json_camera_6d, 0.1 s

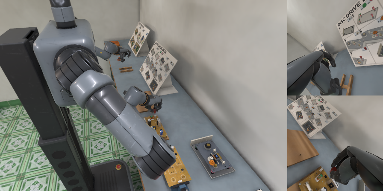R 58 78 909, 16 73 67, 77 -52 38, 8, tips 17 34 123, 25 59 124, 6 58 124, -14 43 56. L -147 -306 1359, 11 56 82, -53 73 -43, 20, tips 17 -21 108, 26 -71 109, 6 -44 74, -13 -40 66. Base. Camera 714, 0 -80 -60
{"right": {"position": [0.058, 0.078, 0.909], "rotation": [-0.625, -0.453, 0.635, 0.765, -0.518, 0.383], "gripper": 0.008, "thumb": [0.017, 0.034, 0.123], "index": [0.025, 0.059, 0.124], "middle": [0.006, 0.058, 0.124], "ring": [-0.014, 0.043, 0.056]}, "left": {"position": [-0.147, -0.306, 1.359], "rotation": [0.839, 0.392, -0.378, -0.534, 0.729, -0.429], "gripper": 0.020, "thumb": [0.017, -0.021, 0.108], "index": [0.026, -0.071, 0.109], "middle": [0.006, -0.044, 0.074], "ring": [-0.013, -0.040, 0.066]}, "base": [0.000, 0.000, 0.000]}

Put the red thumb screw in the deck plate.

{"right": {"position": [0.097, 0.100, 0.879], "rotation": [-0.597, -0.470, 0.650, 0.785, -0.509, 0.353], "gripper": 0.000, "thumb": [0.018, 0.049, 0.118], "index": [0.024, 0.051, 0.121], "middle": [0.006, 0.050, 0.120], "ring": [-0.013, 0.043, 0.056]}, "left": {"position": [-0.147, -0.306, 1.359], "rotation": [0.839, 0.392, -0.377, -0.534, 0.729, -0.429], "gripper": 0.020, "thumb": [0.017, -0.022, 0.108], "index": [0.026, -0.072, 0.109], "middle": [0.006, -0.044, 0.075], "ring": [-0.013, -0.041, 0.066]}, "base": [0.000, 0.000, 0.000]}
